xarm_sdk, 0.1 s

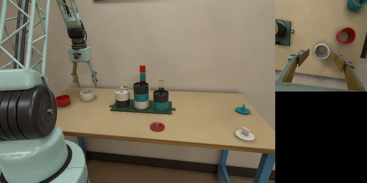R 707 6 887, -1 -2 -100, 22 97 -2, 110. Base. Camera -392 -301 1289, 92 -3 -39, -5 -100 -3
arm.set_servo_cartesian([707.5, 5.5, 887.3, -178.9, -0.3, 167.1])
arm.set_gripper_position(531)
base.move(0.0, 0.0, 0.0)

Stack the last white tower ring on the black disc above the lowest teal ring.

arm.set_servo_cartesian([709.8, 8.7, 879.9, -180.0, 0.2, 167.1])
